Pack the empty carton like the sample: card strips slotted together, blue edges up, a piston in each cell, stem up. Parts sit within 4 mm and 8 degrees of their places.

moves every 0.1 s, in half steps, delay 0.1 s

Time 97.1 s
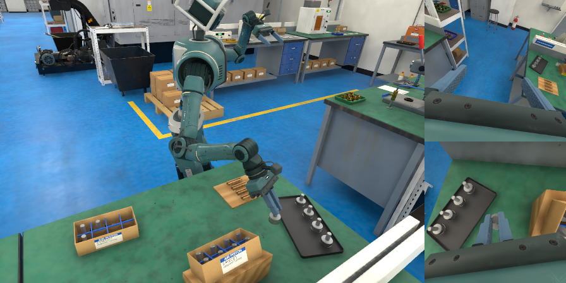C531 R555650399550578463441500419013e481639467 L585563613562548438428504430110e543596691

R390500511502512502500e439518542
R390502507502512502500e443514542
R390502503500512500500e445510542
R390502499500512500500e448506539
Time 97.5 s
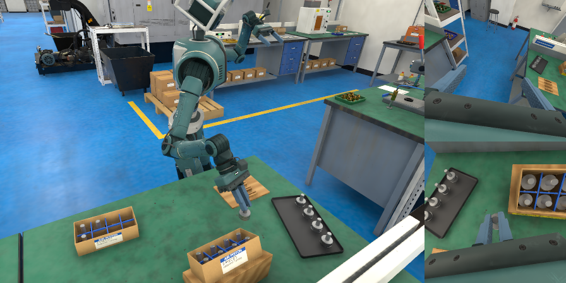C531 R531651402547579460434500425013e467643476 L585563613563548438428504430110e543596691

R389500495500512502500e454502535
R391502491500512502500e458498533
R391502487500510500500e460496529
R391500485500510500500e461492524
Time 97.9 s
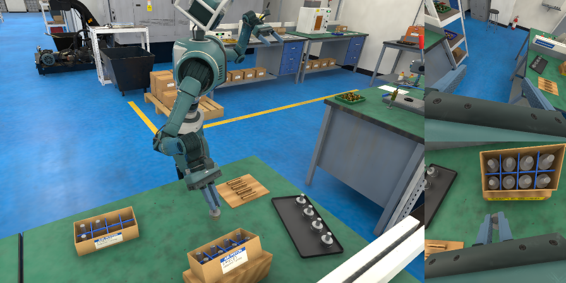C531 R507651400543579456428500431013e456643484 L585563613562548438428504430110e543596691

R393500485500512502500e465490520
R393500485500512502500e467490518
R393500485500512500500e469488516
R393500485500512500500e471486514
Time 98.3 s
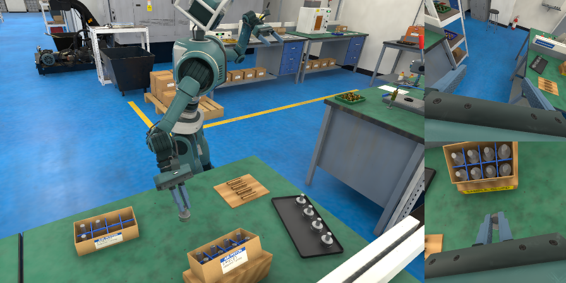C531 R483651397539579452423500437013e448642489 L585563613563548438428504430110e543597691

R391502487500512502500e473484510
R393500487500512502500e472484506
R393498485500512500500e472480502
R393498485500510500500e474478498
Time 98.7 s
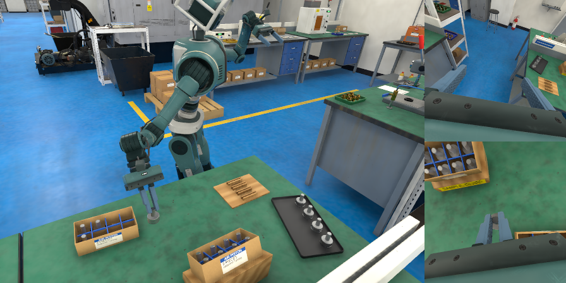C531 R459651394535579449417500444013e442638491 L585563613563548438428504430110e543597691

R393500485500510502500
R393500485500512502500
R393500487500512500500
R403504488498510500500e483476489
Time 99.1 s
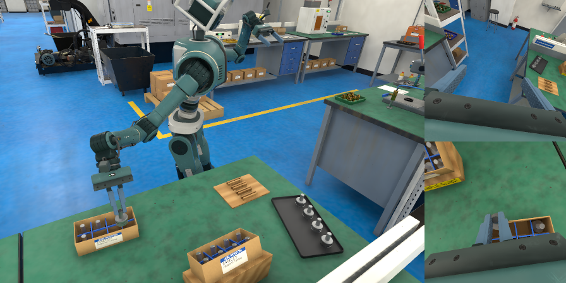C531 R436651391531579447413500451013e436632490 L585563613562548438428504430110e543597691

R421510489498510502500e491482487
R451518493e496490492
R476520498
R492512501500502500500
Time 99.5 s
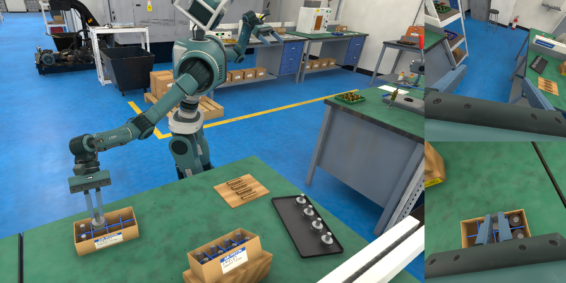C531 R421654389528579445411500455013e433628488 L585563613563548438428504430110e543596691

hold
hold
R500500500
R500502500
R500514498
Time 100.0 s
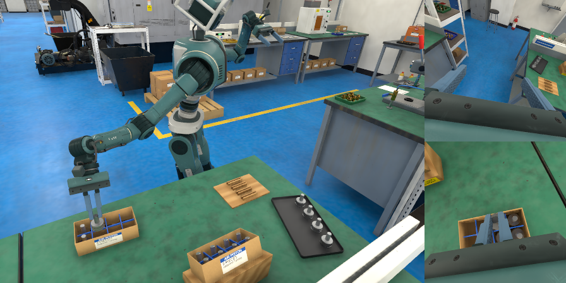C531 R421655389527579445410500456013e433628488 L585563613563548438428504430110e543596691

R502528498
R502532498
R502530498
R502532498
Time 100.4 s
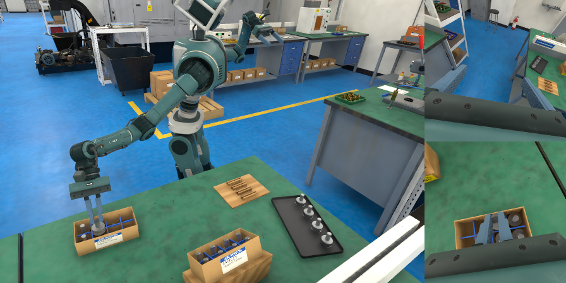C531 R421659389527579445410500456013e434629488 L585563613563548438428504430110e543596691

R500536500
R498536500e512512497
R500534502
R500524500
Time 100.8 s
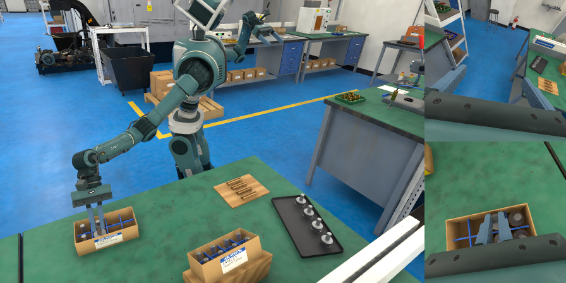C531 R421667388527579445410500456013e436631487 L585563613563548438428504430110e543596691

R498514500
R500504500
hold
hold
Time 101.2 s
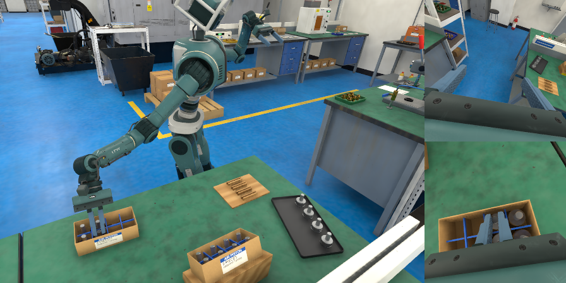C531 R421671388527579444410500456013e437632487 L585563613563548438428504430110e543596691

R500500500500498500514
R500500500500498500505
R500496500
R500478500
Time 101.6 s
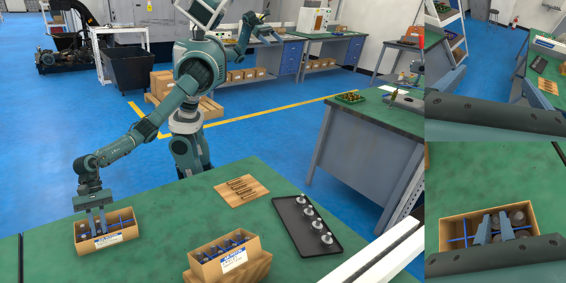C531 R421671388528579445411500455018e437632487 L585563613563548438428504430110e543596691

R506460502500500500512
R535450508500494500500
R567452516500486500500e505514516
R591472520500484500500e517526519
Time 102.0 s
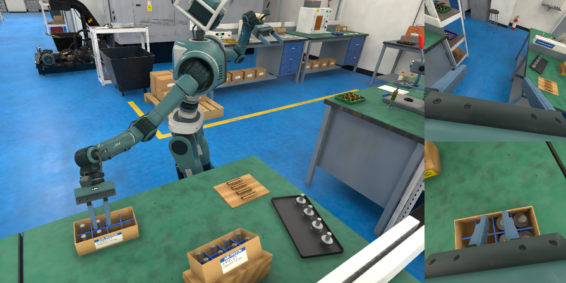C531 R426662389529579446412500452030e435631489 L585563613563548438428504430110e543596691

R604494524502486500500e523530521
R608502523502486500500e525530520
R608502523500486500500e527530518
R608502525500486498500e527528514
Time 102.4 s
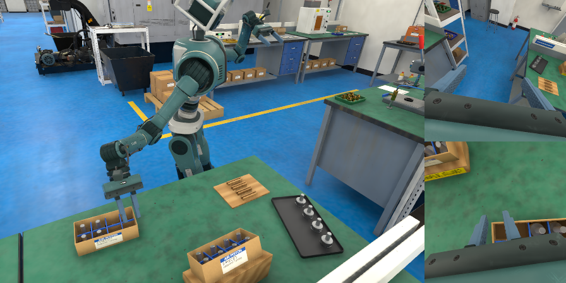C531 R448660394534579449418499443030e440637493 L585563613563548438428504430110e543596691

R608502525500486498500e527524510
R608504523502486500500e528520506
R608502523502486500500e528518502
R608502523500486500500e528518500
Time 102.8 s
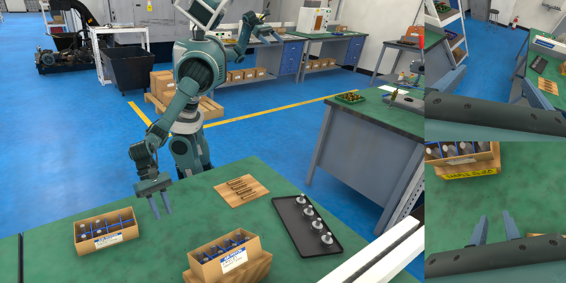C531 R472660400539579454424500435030e446643496 L585563613562548438428504430110e543596691

R606502525500486500500e530516498
R606502525500486498500e532514496
R606502523500486498500e534514492
R606502523500486500500e533512488
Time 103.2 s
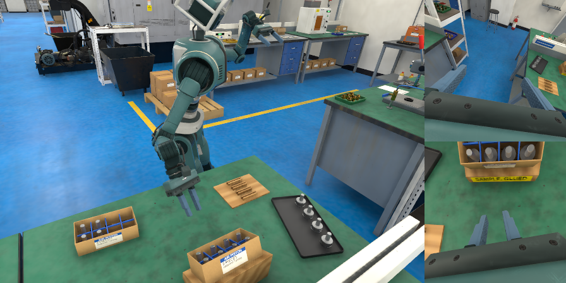C531 R496661405544579458431500427030e453646496 L585563613563548438428504430110e543596691

R606502525502486500500e535510484
R606502525502486500500e539510482
R606502525500486500500e541508481
R608500523500486500500e543506479
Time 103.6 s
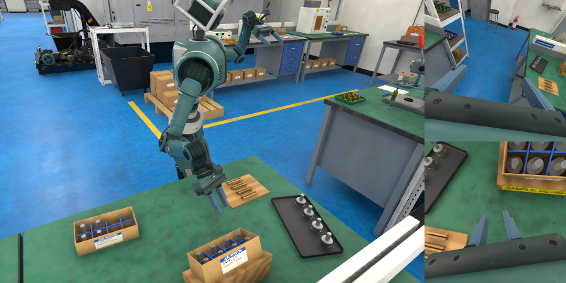C531 R519662411547580463439500421030e461649492 L585563613563548438428504430110e543597691

R608500523500486498500e547504477
R606502525500486498500e549504479
R604502526500486500500e553502479
R604502526500488500500
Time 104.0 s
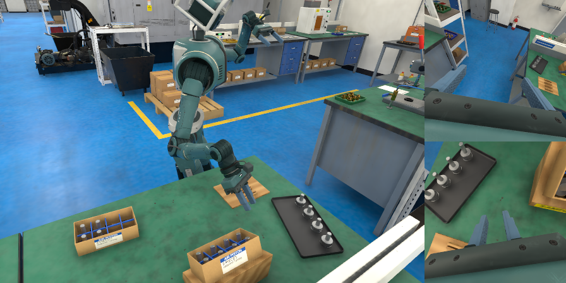C531 R543662416551580468448499415030e471650487 L585563613563548438428504430110e543597691

R606502525500488500500
R606502525502486500500
R606500525502486500500e548484463
R606502525500486500500e550480465
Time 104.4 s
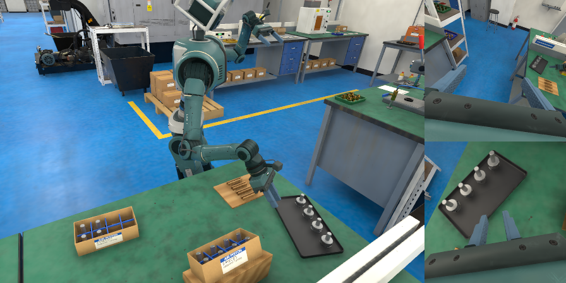C531 R564662421553580473455500410030e484649482 L585563613563548438428504430110e543596691

R604502526500486498500e552478467
R592500522500488498500e546476467
R575502519500490500500e543478475
R555500515502492500500e531480480
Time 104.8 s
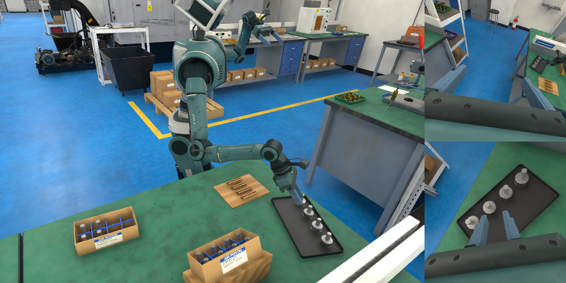C531 R588663426555581479465499406030e494644474 L585563613563548438428504430110e543597691

R537500510502494498500e515482479
R518500505e503490486
hold
hold
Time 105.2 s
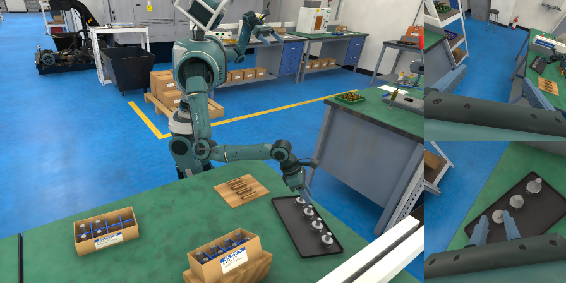C531 R595663428556580481468500405030e499640470 L585563613563548438428504430110e543597691

hold
R506516494
R511530487
R513534489
R512530493
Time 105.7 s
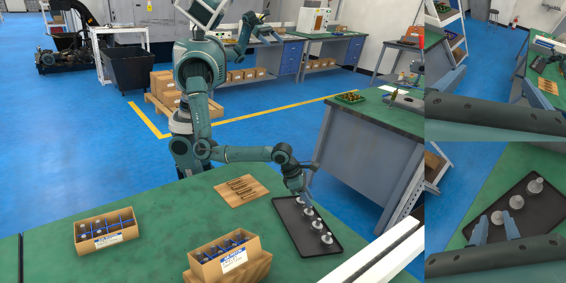C531 R596666426556580481468500405030e500640470 L585563613563548438428504430110e543597691

R506522498
R502512500
R500506502
hold
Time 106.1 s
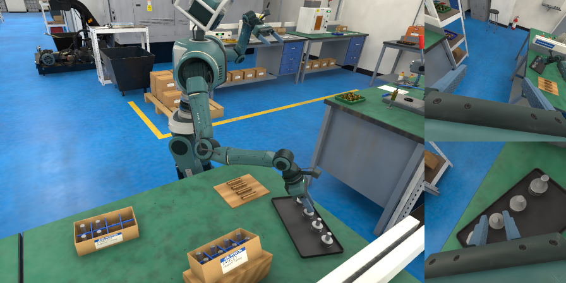C531 R598671425557580481468500405030e501641471 L585563613563548438428504430110e543597691

R500500500
R500500498500500500470
hold
hold
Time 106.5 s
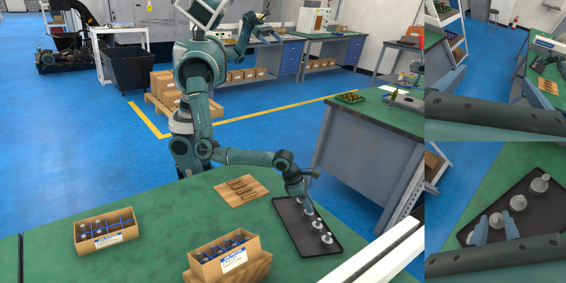C531 R598671425556580481468500405024e501641471 L585563613563548438428504430110e543597691

hold
hold
hold
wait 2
R500482500
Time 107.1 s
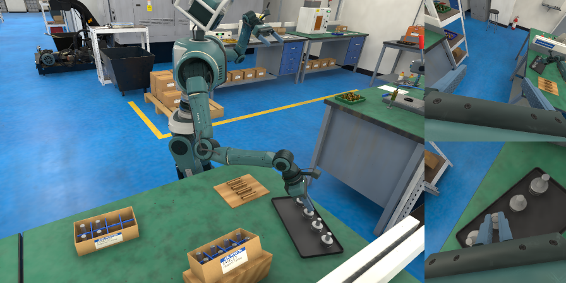C531 R598671425556580481468500405013e501641471 L585563613563548438428504430110e543597691

R498460500
R486434499500506500500e497492490
R468416494500514500500e489494489
R439426490500518500500e465498490
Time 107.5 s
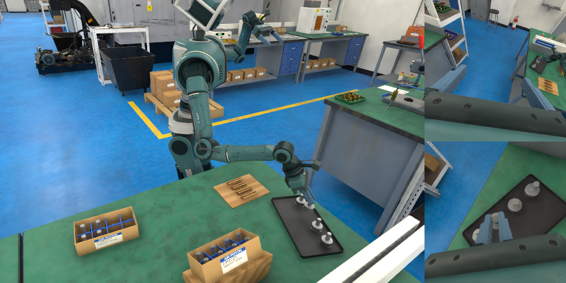C531 R595660425556580480465500406013e501639469 L585563613562548438428504430110e543597691

R413450485500516500500e444504496
R397474484500516500500e428512505
R391490485500514502500e423516515
R389498485500514502500e423516523
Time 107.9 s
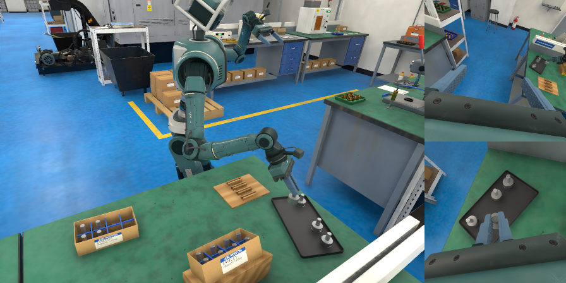C531 R579651423554580473455500411013e489640469 L585563613563548438428504430110e543597691

R389500483500514500500e424514529
R389502483500514500500e428512533
R389502483500514502500e432508536
R387502485500514502500e434506538
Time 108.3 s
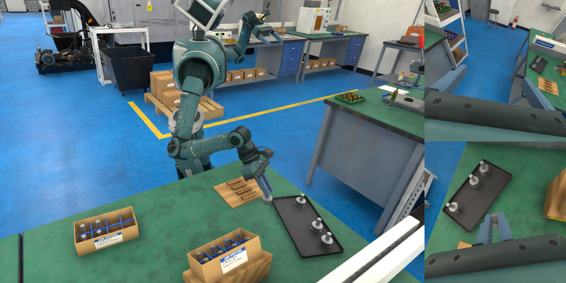C531 R552650419550580467445500416013e473644475 L585563613562548438428504430110e543597691

R387502485500514502500e438504540
R387502483500514502500
R389500483500514500500
R389500485500514500500
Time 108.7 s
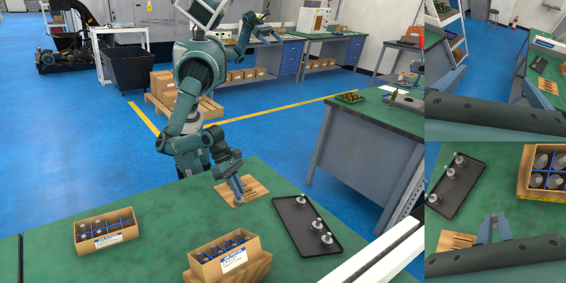C531 R527651416546580462437500422013e459645484 L585563613562548438428504430110e543596691

R389500485500514502500
R391500485500514502500e462496540
R391502485500514500500
R389502485500514500500
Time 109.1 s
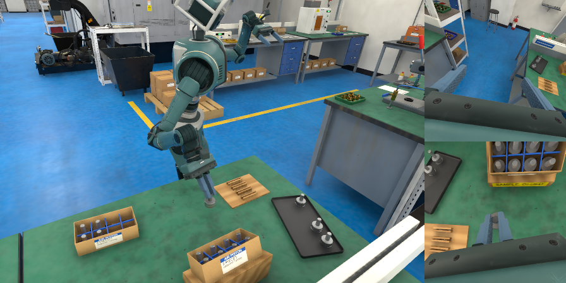C531 R503650413542580458429500430013e449643493 L585563613562548438428504430110e543596691

R389500485500514502500
R391500485500512502500e472488526
R391500485500512500500e475488522
R389500485500514500500e473486520
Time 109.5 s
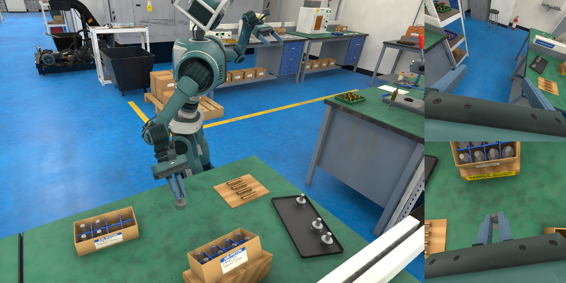C531 R479651410538580454423500437013e442641500 L585563613563548438428504430110e543596691

R389500485500514502500e473484516
R389500487500514502500e477482511
R391500487500514502500e476480508
R391500485500514500500e476478502
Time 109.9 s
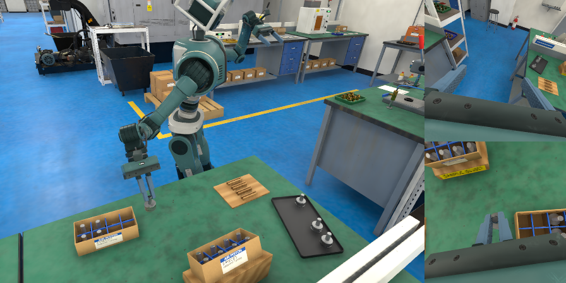C531 R454651407533580450416500445013e436637503 L585563613562548438428504430110e543596691

R391500485500514500500e478478497
R401504486500512502500e482480495
R417510489500510502500e486486497
R447516493500508500500
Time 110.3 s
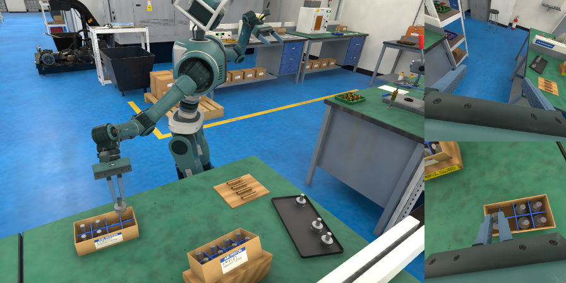C531 R431652404528581448412500453013e431632502 L585563613563548438428504430110e543596691

R476520498
R492514501
hold
hold
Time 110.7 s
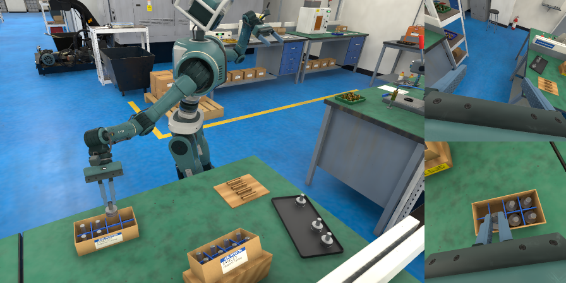C531 R426655403527580447411501455013e430632502 L585563613563548438428504430110e543597691

hold
R500514498
R498528498
R496532502
R496530504
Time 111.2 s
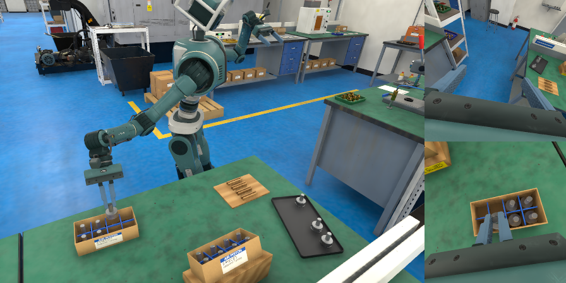C531 R426658403527580447411500455013e431632502 L585563613563548438428504430110e543597691

R498532502
R500536500
R502538500e516516503
R500534500e516514501
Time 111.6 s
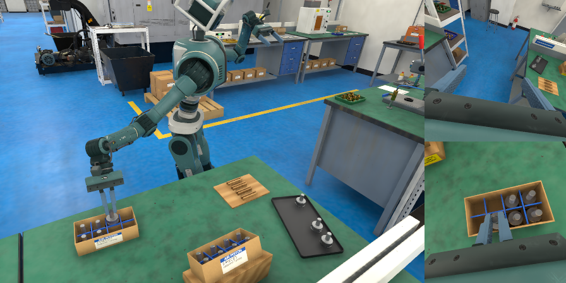C531 R426665403527580447411501455013e432634503 L585563613563548438428504430110e543597691

R500524500
R500512500
hold
R500500500
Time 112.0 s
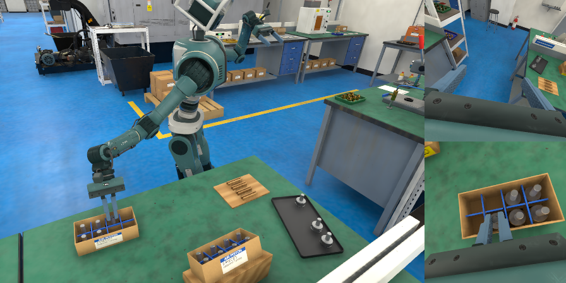C531 R426671403527580447411500455013e435636503 L585563613563548438428504430110e543597691

hold
hold
R500500500500500500514
R500500500500500500505
hold
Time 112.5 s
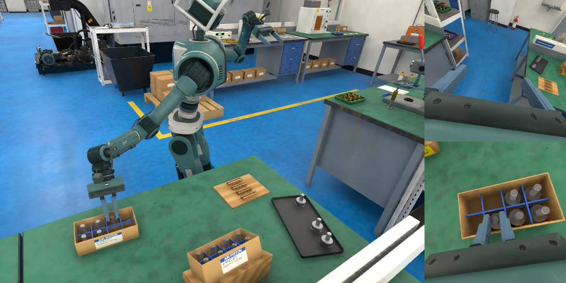C531 R426671403527580447410500455022e435636503 L585563613563548438428504430110e543597691

hold
hold
hold
R500488500
R500468500
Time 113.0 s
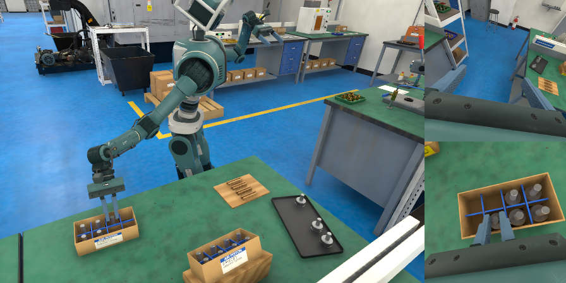C531 R426671403527581447411501455018e435636503 L585563613563548438428504430110e543597691

R520452501498498500512
R556448502498490500500
R586462505500484500500e508508499
R603484506500484500500e520518497
